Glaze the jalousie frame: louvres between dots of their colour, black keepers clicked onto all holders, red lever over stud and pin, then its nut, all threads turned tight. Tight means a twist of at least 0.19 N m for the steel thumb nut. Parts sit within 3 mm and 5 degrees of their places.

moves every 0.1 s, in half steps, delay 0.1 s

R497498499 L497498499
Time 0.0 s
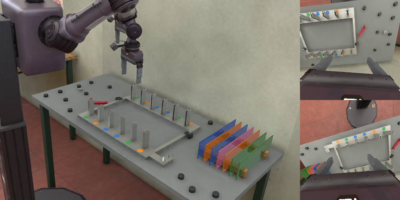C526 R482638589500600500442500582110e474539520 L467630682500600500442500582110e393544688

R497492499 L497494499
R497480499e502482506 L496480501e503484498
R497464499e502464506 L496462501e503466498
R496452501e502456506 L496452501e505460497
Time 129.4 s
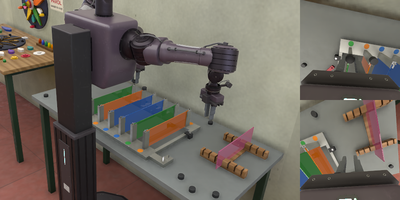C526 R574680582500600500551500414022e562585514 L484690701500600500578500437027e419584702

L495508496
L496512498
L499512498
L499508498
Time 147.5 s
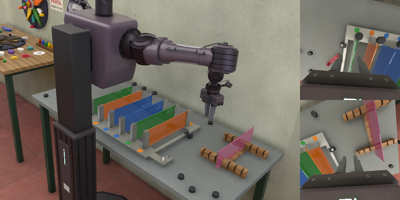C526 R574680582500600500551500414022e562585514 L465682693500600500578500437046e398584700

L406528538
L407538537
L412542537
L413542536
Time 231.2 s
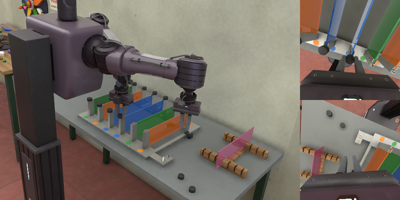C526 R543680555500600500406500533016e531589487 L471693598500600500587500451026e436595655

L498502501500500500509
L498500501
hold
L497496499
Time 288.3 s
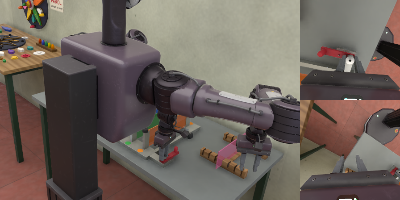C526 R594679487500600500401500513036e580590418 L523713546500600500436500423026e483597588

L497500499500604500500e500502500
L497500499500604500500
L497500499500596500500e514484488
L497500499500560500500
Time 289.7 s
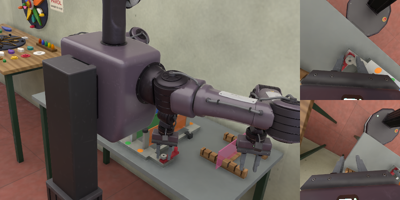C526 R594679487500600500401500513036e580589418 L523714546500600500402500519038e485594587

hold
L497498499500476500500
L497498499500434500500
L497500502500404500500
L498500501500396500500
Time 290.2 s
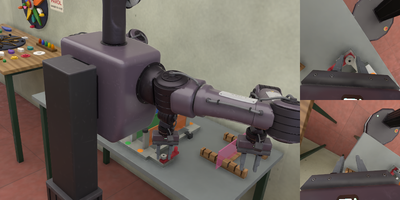C526 R594679487500600500401500513036e580589418 L522713546500600500401500486038e484596588

L497498499500396500500
L497498499500396500500
L498500501502396499500
L498500501502396499500
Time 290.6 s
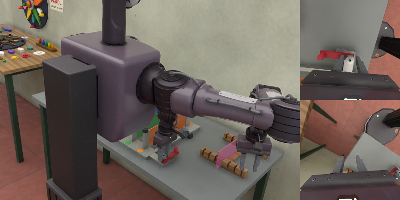C526 R594679487500600500401500513036e580589418 L522713546500600499441499419038e478604591

L497498499500394500500
L497498499500394500500e487528502
L497500499500396500500
L497500499500396500500
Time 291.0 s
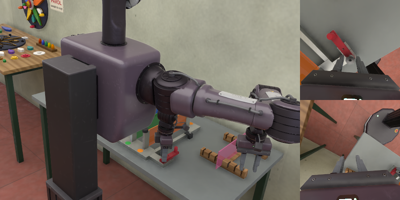C526 R594679487500600500401500513036e580590418 L522713546500600500518500402038e474611592

L498498501500396500500
L497498499500396500500
L497500499500394500500e491524494
L497500499501394502500e502504496
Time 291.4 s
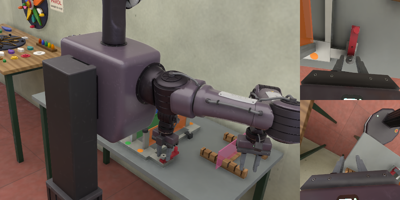C526 R594679487500600500401500513036e580590417 L522714546500600499583500444038e470618592

L497498499500396500500e502504496
L500498500500396500500e503500498
L497500499500396500500e506494498
L497500499500396500500e506494498
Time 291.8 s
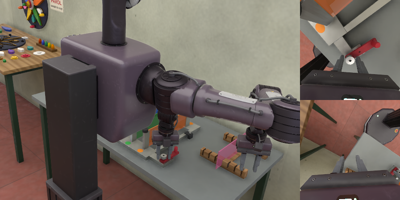C526 R594679487500600500401500513036e580590418 L523713546500600500598500521038e470619592

L497498499500394500500e503500498
L498498501500394500500e503502498
L497500499500396500500e502502499
L497498499500396500500e503500498
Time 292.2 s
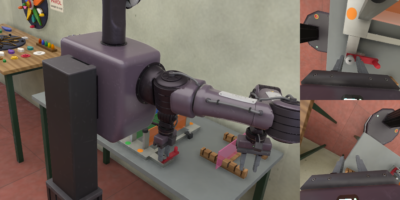C526 R594679487500600500401500513036e580590418 L523714546500600500553500585038e470619592

L497498499500394500500e502500499
L497498499500394500500e502500499
L497500499500420500500
L498500501500462500500
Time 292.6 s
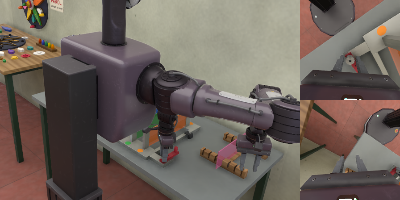C526 R594679487500600500401500513036e580590418 L523713546500600500478500598038e470619592

hold
hold
L497498499500502500462
hold
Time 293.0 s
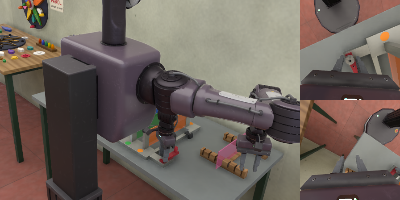C526 R594679487500600500401500513036e580590418 L523714546500600500469500595038e470620591

L497498499500500500500
hold
hold
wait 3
L497498499500544500500
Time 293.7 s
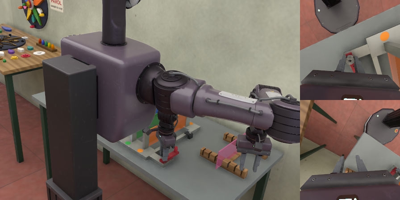C526 R594679487500600500401500513036e580590418 L523714546500600500469500595025e470620591

L497498499500588500500e516474502
L497498499500602500500
L497498499500604500500
L497498499499604498500e519468500
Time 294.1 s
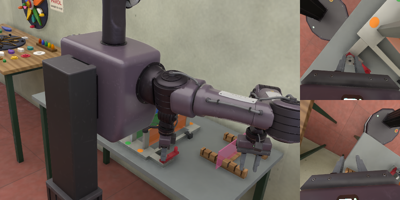C526 R594679487500600500401500513036e580589418 L523714546500600500521500598025e472616592

L497498499499604498500
L497498499500604500500
L497498499500602500500
L497498499499602498500e520466494
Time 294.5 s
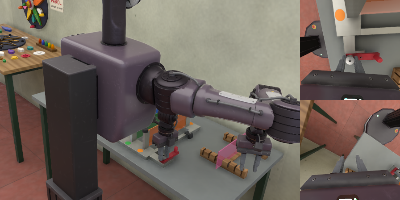C526 R594679487500600500401500513036e580590418 L523714546500600500585500553025e476609591

L497498499500604500500
L497498499500604500500
L497498499498604501500e521468488
L497498499498604501500
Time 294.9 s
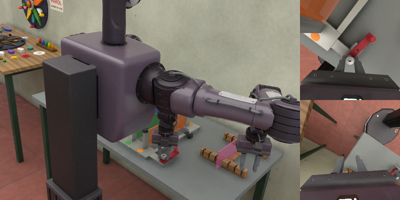C526 R594679487500600500401500513036e580589418 L523714546500600500597500477025e480602590

L497498499500604500500e513480491
L497498499500604500500e502496499
L497498499498602501500e502498499
L497498499498602501500e502500499
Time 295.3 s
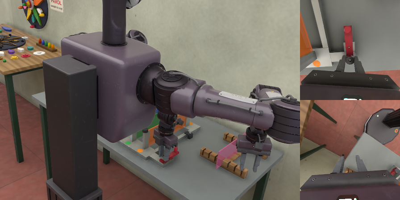C526 R594679487500600500401500513036e580589418 L523714546500600500552500414025e483597588

L497498499500604500500e502498499
L497498499500604500500e500500500
L496498501498604501500e498502501
L496498501498604501500e500500500
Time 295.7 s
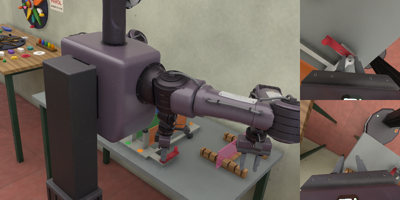C526 R594679487500600500401500513036e580590418 L523714546500600500476500403025e483597588

L496498501500604500500e502498499
L496498501500604500500e502498499
L496498501500604500500e502496499
L497498499500604500500e502498499
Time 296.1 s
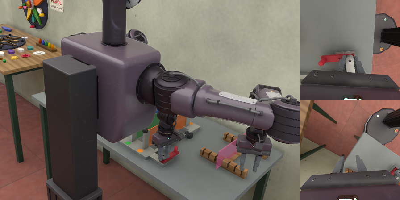C526 R594679487500600500401500513036e580590418 L523714546500600500414500449025e483597588

L497498499500596500500
L497498499500560500500
hold
hold
